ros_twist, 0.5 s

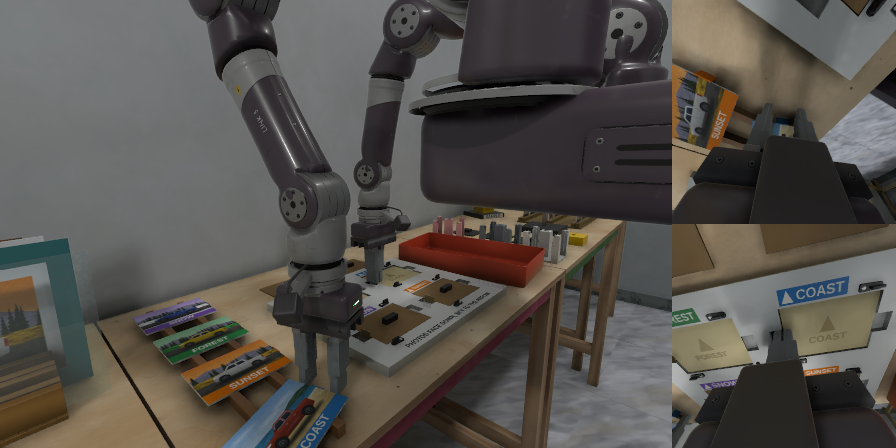R 420 -88 29, -1 0 -100, -1 -100 0, 1. L 244 219 22, -1 0 -100, -94 -33 1, 33. Base. Camera -60 475 300, 71 -67 -20, -69 -72 -3

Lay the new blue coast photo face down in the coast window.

right_twist: {linear: {x: 0.000, y: 0.000, z: 0.012}, angular: {x: 0.00, y: 0.00, z: 0.00}}
right_gripper: {position: 0.000}
left_twist: {linear: {x: 0.000, y: 0.001, z: 0.015}, angular: {x: 0.00, y: 0.00, z: 0.00}}
left_gripper: {position: 0.011}
cmd_vel: {linear: {x: 0.000, y: 0.000}, angular: {z: 0.000}}
